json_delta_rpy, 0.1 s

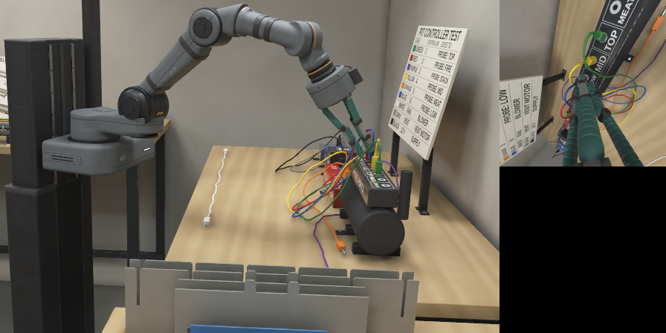R 801 5 1052, 51 21 -83, -8 -95 -29, 16. Base. Camera 1033 -1457 1347, -33 92 -23, 94 34 3

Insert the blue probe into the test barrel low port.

{"arm": {"position": {"x": -0.3, "y": 0.2, "z": -2.4}, "grip": 0.00}}
